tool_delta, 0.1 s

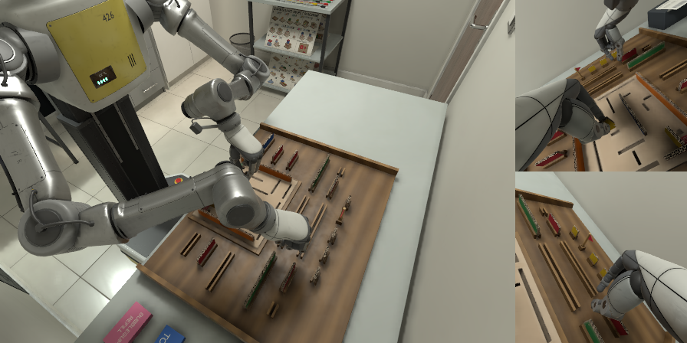R 57 617 307, 1 100 3, 100 -1 0, 7, tips 16 34 134, 17 67 135, 7 47 80, -11 44 71. L -57 599 507, -11 99 -8, -86 -5 50, 0, tips 17 -42 134, 18 -58 135, 7 -49 68, -11 -47 60. Base. Camera 698, -2 76 65, 100 3 0

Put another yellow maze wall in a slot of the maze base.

R462537500499498535501t501500500i500500500m500500500r500500499 L500500501500500500500t500489497i502512495m500500500r500501500 B500500500
